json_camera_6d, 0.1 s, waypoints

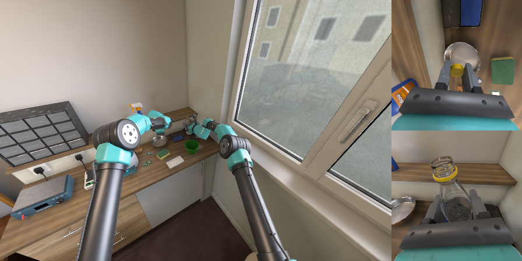R -66 -58 1078, -62 -39 68, 76 -50 41, 52. L -253 11 998, -1 46 89, 29 85 -43, 26. Camera 735, 0 -81 -59
{"right": {"position": [-0.066, -0.058, 1.078], "rotation": [-0.176, -0.772, -0.611, 0.763, -0.499, 0.410], "gripper": 0.052}, "left": {"position": [-0.253, 0.011, 0.998], "rotation": [0.956, -0.254, 0.147, 0.293, 0.852, -0.435], "gripper": 0.026}}

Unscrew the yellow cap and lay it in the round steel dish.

{"right": {"position": [-0.046, -0.080, 1.100], "rotation": [-0.116, -0.863, -0.493, 0.868, -0.329, 0.372], "gripper": 0.049}, "left": {"position": [-0.287, 0.063, 1.044], "rotation": [0.947, -0.267, 0.179, 0.320, 0.833, -0.451], "gripper": 0.024}}
